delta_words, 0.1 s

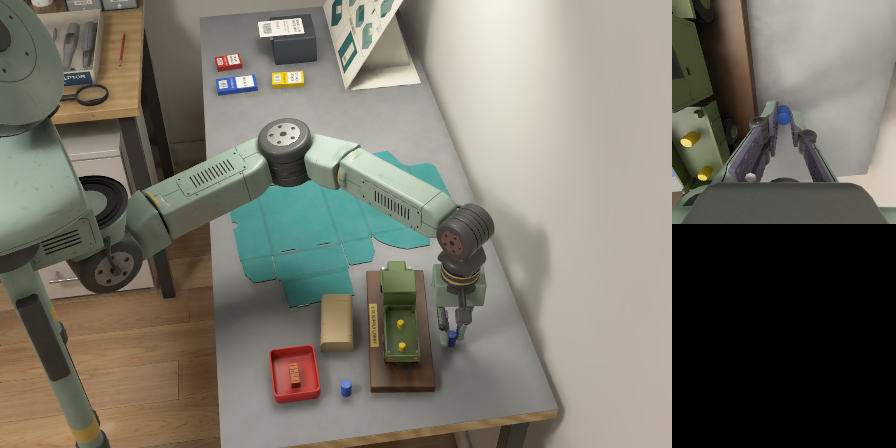R 186 1146 911, 0 100 0, 100 0 0, 16. Base. Camera 1183, -1 69 72, 100 2 0

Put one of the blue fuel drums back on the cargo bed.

R left 3 up 26 tipaway 0 close 5 B500500500
